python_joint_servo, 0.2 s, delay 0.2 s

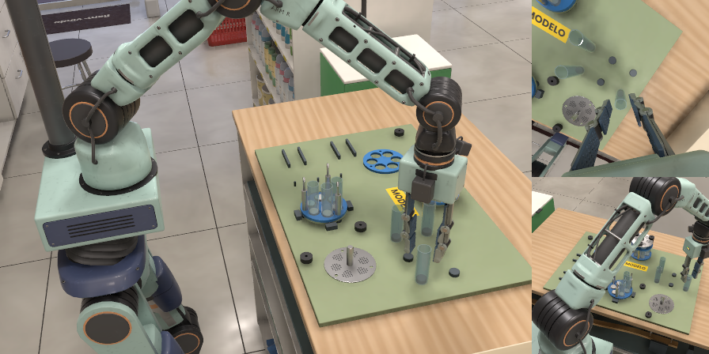R joints 26 45 -1 81 1 53 -73, 548 -263 98, 0 0 -100, 71 -70 0, 40. Torso joints 438. Base. Camera 148 -1032 832, 13 82 -56, 98 -20 -7
arm.servo_j([0.455, 0.793, -0.021, 1.421, 0.014, 0.927, -1.275])
arm.gripper.move(0.040)
torso.move(0.438)
base.move(0.000, 0.000, 0.000)

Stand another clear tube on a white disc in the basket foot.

arm.gripper.move(0.017)
